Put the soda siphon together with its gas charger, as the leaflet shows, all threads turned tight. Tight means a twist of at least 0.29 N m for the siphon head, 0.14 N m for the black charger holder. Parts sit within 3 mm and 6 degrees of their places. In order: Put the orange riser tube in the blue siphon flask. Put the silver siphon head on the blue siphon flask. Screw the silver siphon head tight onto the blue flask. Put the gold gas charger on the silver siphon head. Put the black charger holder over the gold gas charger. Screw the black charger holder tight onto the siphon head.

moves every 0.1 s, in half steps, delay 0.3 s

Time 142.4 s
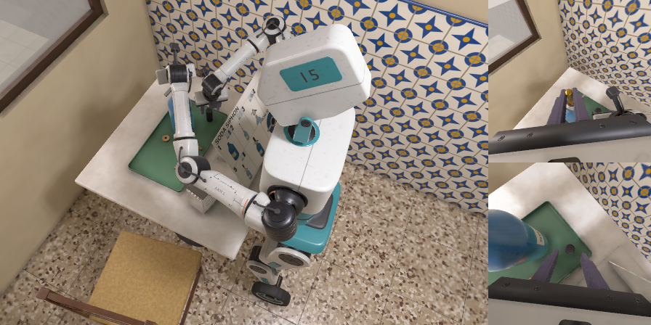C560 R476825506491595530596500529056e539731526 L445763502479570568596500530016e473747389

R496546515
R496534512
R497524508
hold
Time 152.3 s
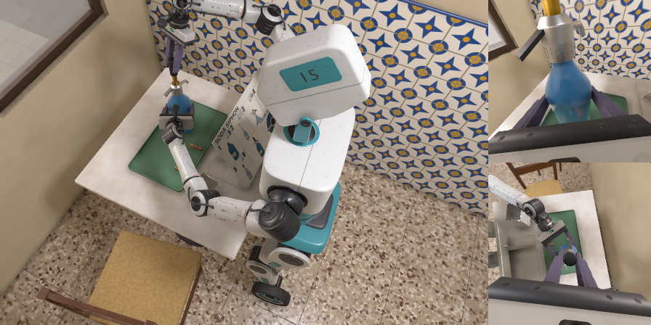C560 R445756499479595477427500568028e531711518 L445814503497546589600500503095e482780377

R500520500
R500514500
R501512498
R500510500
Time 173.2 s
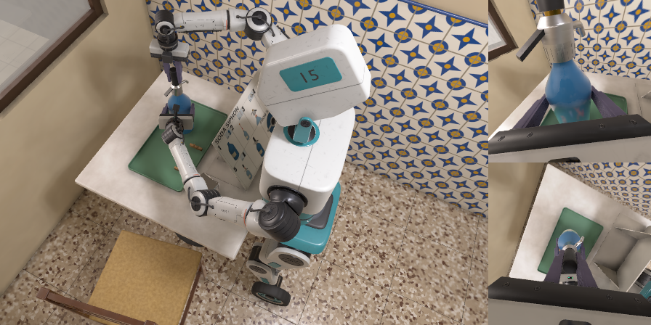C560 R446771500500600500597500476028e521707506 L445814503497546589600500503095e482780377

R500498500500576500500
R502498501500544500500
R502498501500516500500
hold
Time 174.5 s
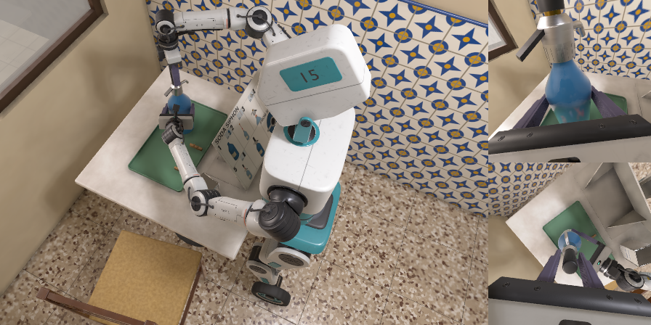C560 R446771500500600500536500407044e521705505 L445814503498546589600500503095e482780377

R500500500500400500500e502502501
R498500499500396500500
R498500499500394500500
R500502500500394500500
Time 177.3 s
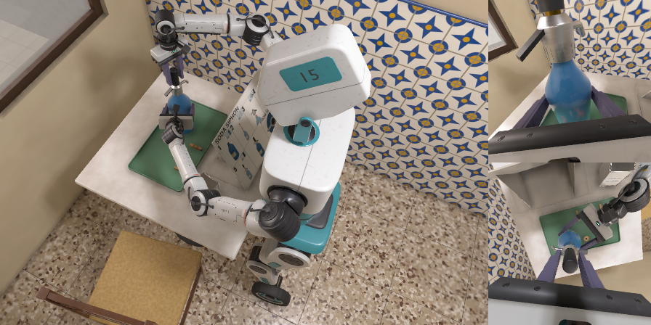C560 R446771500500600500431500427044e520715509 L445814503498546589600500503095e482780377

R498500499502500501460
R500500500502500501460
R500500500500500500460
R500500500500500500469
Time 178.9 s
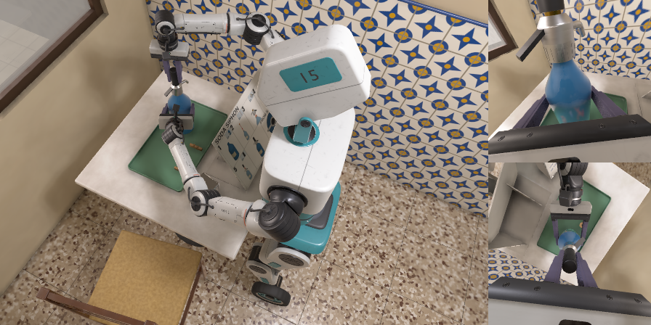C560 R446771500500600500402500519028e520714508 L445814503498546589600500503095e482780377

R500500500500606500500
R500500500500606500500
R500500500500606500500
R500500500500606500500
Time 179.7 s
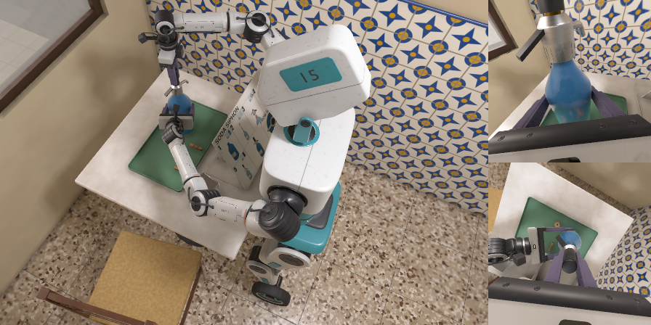C560 R446771500500600500522500597028e520711507 L445814503498546589600500503095e482780377

R500500500500606500500
R500500500500606500500
R500500500500606500500
R502500501500606500500
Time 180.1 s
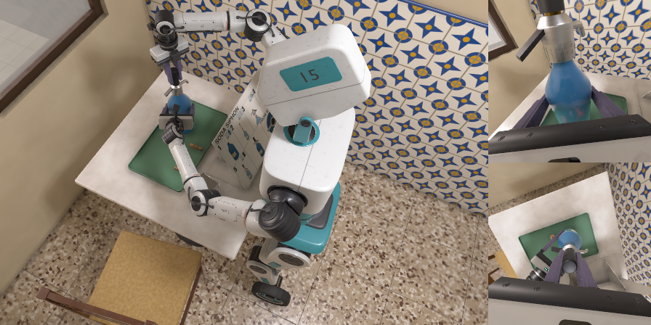C560 R446771500500600500585500553028e520709507 L445814503498546589600500503095e482780377

R502500501500606500500
R502500501500606500500e502484494
R500500500501604498500
R500500500501592498500
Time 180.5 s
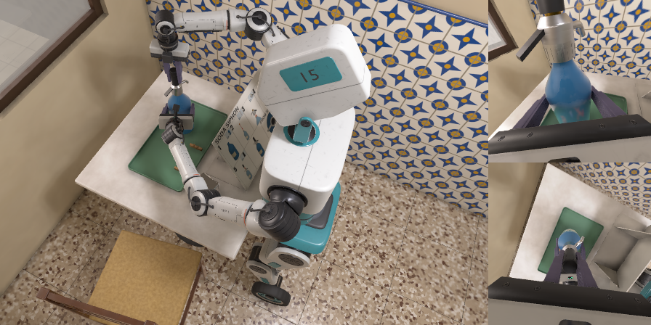C560 R446771500500600500597500476028e521708506 L445814503498546589600500503095e482780377

R502500501500576500500
R502500501500544500500
hold
R502500501501502498500
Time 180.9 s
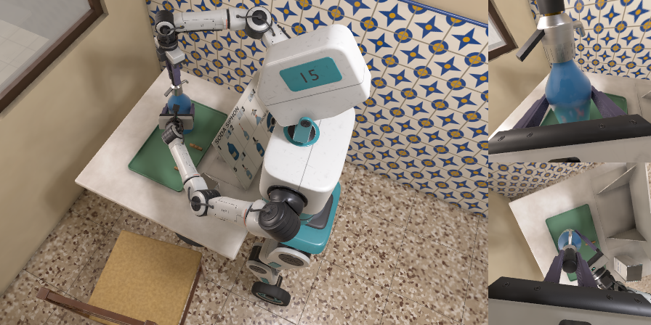C560 R446771500500600500554500416028e521705505 L445814503498546589600500503095e482780377

hold
hold
R502500501500500500516
hold
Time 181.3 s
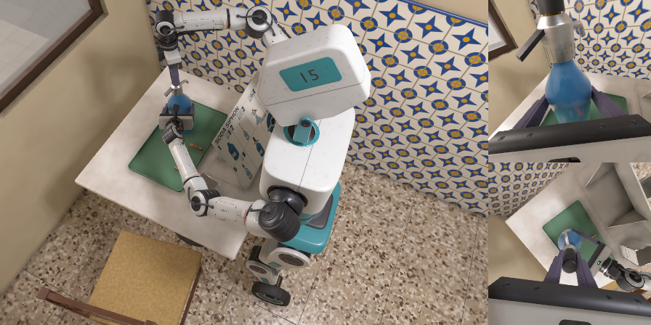C560 R446771500500600500536500407028e521705505 L445814503498546589600500503095e482780377

hold
hold
R498500499500494500500
R498500499500468500500
R500500500500440500500
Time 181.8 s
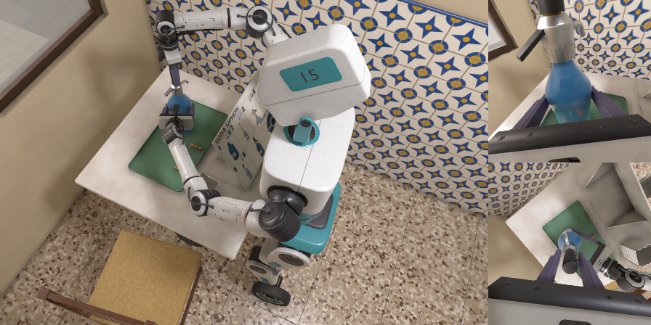C560 R446771500500600500536500407044e521705505 L445814503498546589600500503095e482780377

R500500500500416500500
R500500500500402500500
R501500498500396500500
R500500500500394500500
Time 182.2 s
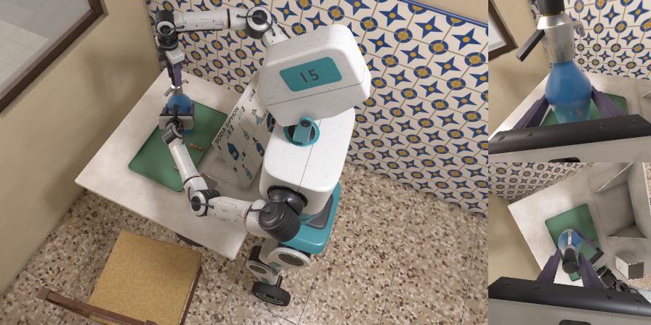C560 R446771500500600500563500423044e521706505 L445814503498546589600500503095e482780377

R500500500500394500500
R500500500502394501500
R500500500502394501500
R500500500500394500500
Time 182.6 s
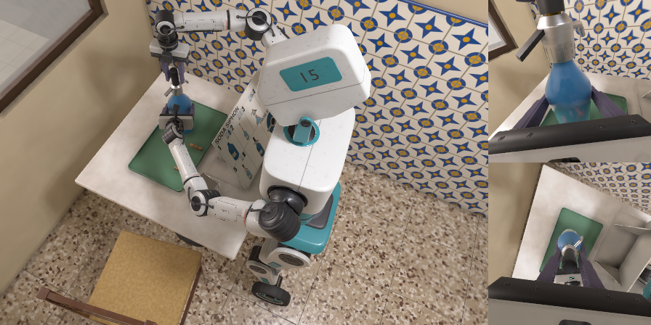C560 R446771500500600500600500490044e521708506 L445814503498546589600500503095e482780377

R498500499500394500500e500502500
R500500500500394500500
R500498500500394500500
R500500500500396500500
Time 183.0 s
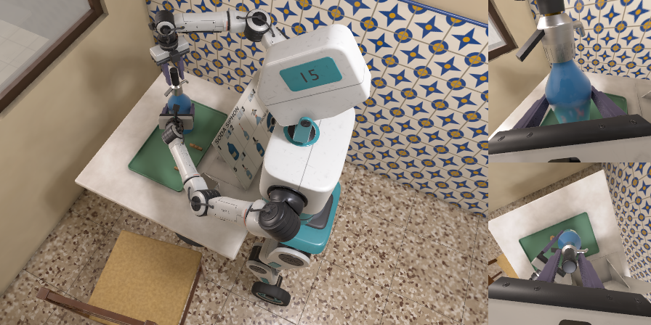C560 R446772500500600500576500565044e520710507 L445814503498546589600500503095e482780377

R500500500500396500500
R500500500500394500500
R500500500500394500500
R500500500500394500500
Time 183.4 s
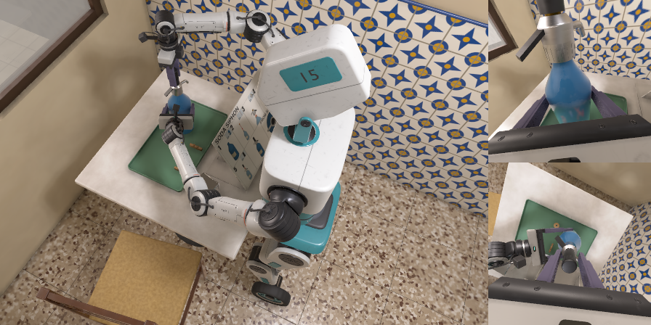C560 R446771500500600500507500600044e520711507 L445814503498546589600500503095e482780377

R501500498500394500500
R500500500500394500500
R500500500500394500500e498500499
R500500500500394500500
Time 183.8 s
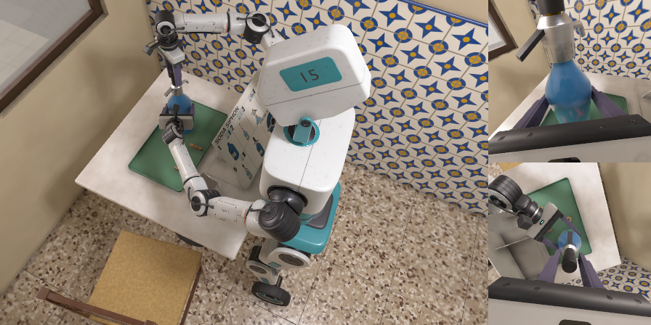C560 R446771500500600500433500575044e520713508 L445814503498546589600500503095e482780377

R500500500500394500500
R500500500500396500500
R500500500500396500500
R500500500501396498500
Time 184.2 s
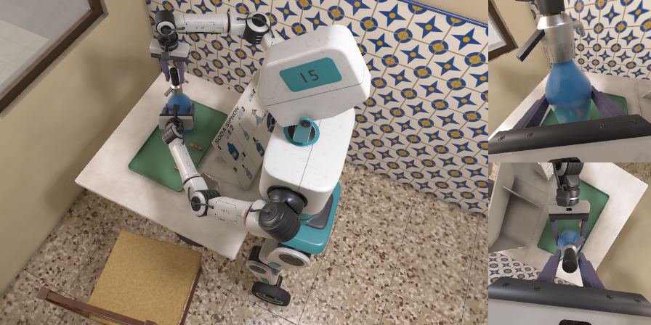C560 R446771500500600500400500504044e520713508 L445814503498546589600500503095e482780377

R500500500501408498500
R500500500500424500500
R500500500500456500500
R500500500500486500500
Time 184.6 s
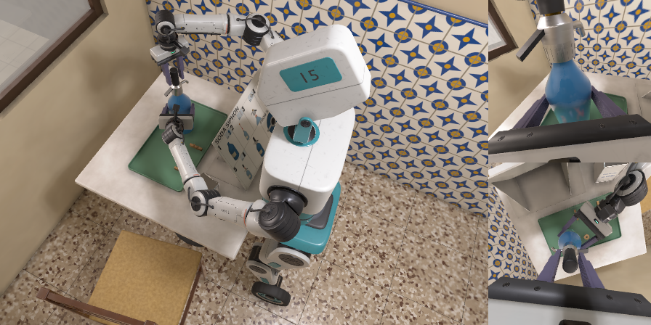C560 R446771500500600500426500433044e520715508 L445814503498546589600500503095e482780377

hold
R500500500500500500460
R500500500500500500460
R500500500500500500460
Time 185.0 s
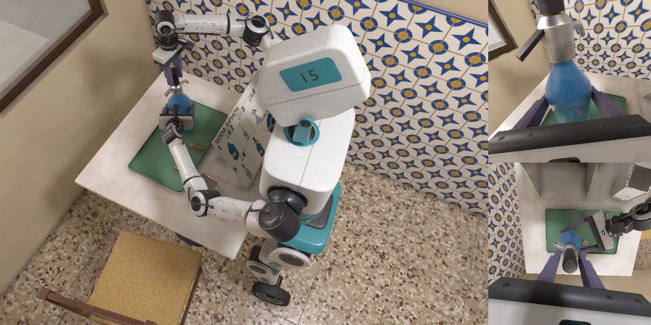C560 R446771500500600500447500415044e520716508 L445814503498546589600500503095e482780377

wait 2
R502500501500500500472
R502500501500506500500
R502500501500532500500
R500500500500560500500
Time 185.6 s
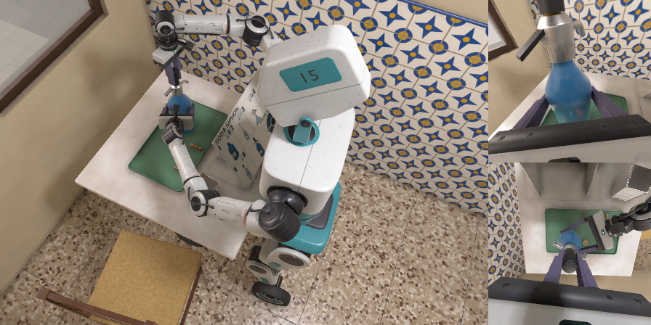C560 R446771500500600500447500415028e519716508 L445814503497546589600500503095e482780377

R500500500500584500500e501490498
R500500500500598500500
R500500500500602500500
R500500500500604500500
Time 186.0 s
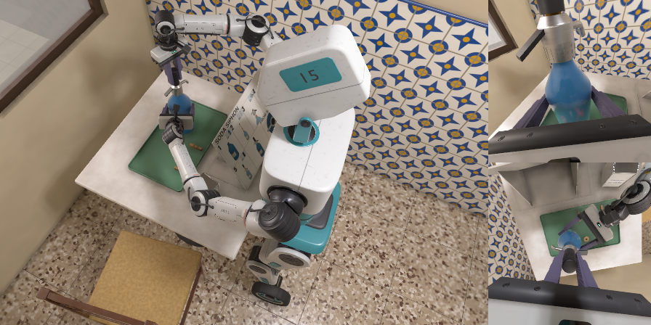C560 R446771500500600500423500436028e520715508 L445814503498546589600500503095e482780377

R500500500500604500500
R500500500500604500500
R500500500500604500500
R500500500500604500500
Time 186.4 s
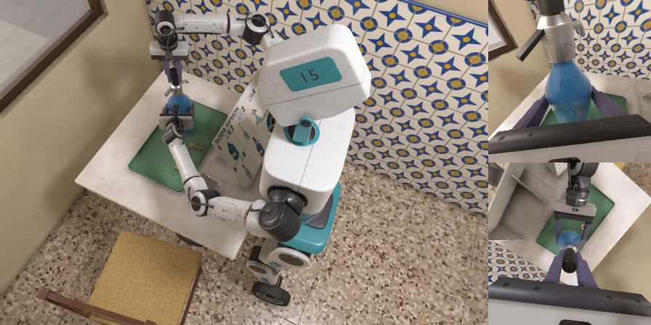C560 R446772500500600500400500508028e520714508 L445814503498546589600500503095e482780377

R500500500500604500500e502488497
R500500500500604500500
R500500500500604500500
R500500500500604500500
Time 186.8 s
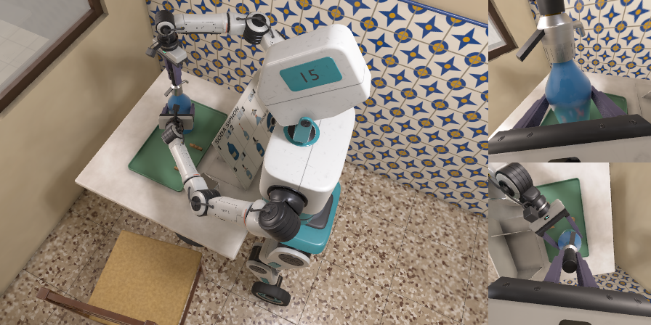C560 R446772500500600500435500576028e520713508 L445814503498546589600500503095e482780377

R500500500500604500500
R500500500500604500500
R500500500500604500500
R500500500500604500500
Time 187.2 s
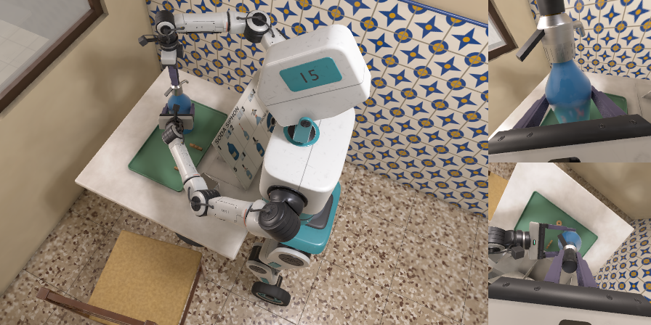C560 R446772500500600500508500600028e520711508 L445814503498546589600500503095e482780377

R500500500500604500500
R500500500500604500500e501488496
R499500502500604500500
R500500503500602500500
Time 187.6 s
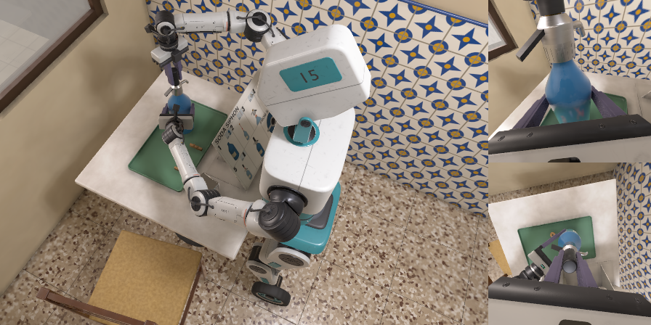C560 R446772500500600500576500565028e521710507 L445814503498546589600500503095e482780377

R502500501500592500500
R502500501500580500500
R502500501500578500500
R502500501500578500500
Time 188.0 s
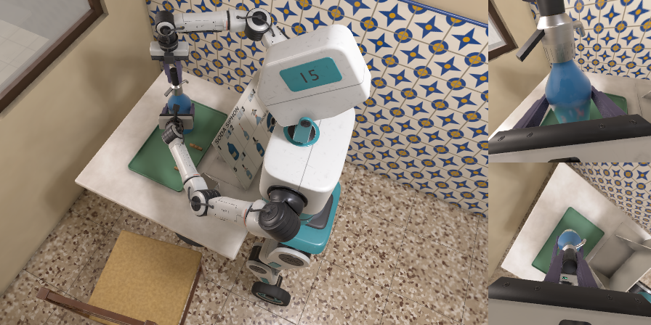C560 R446772500500600500600500494028e521708506 L445814503498547588600500503095e482780377

R502500501500572500500
R502500501500562500500
R500500500500550500500
R500500500500540500500
